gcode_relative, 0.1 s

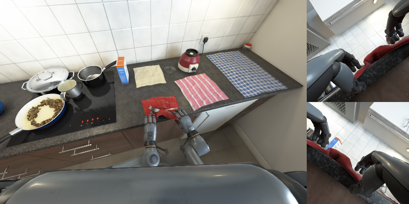R 431 -162 901, 76 31 -57, 54 21 82, 41, tips 17 19 124, 26 76 125, 6 77 125, -15 76 121. L 402 -3 901, 82 3 -57, -57 -1 -82, 39, tips 17 -20 124, 26 -75 124, 6 -77 125, -15 -74 121. Base. Head -2 55. Camera 122 -2 1521, 57 -2 -82, -3 -100 0

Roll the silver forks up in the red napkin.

T1 G91 G1 X-0.9 Y-0.6 Z1.3 A0.0 B0.0 C0.0 S32.4
T1 M100 (index) -0.1 -1.1 0.0
T1 M100 (middle) 0.0 -1.1 0.0
T2 G91 G1 X-0.7 Y0.1 Z1.5 A0.0 B0.0 C0.0 S32.5
T2 M100 (thumb) 0.0 -1.6 -0.9
T2 M100 (index) -0.1 1.3 0.0
T2 M100 (middle) 0.0 1.1 0.0
T2 M100 (ring) 0.1 2.2 0.0
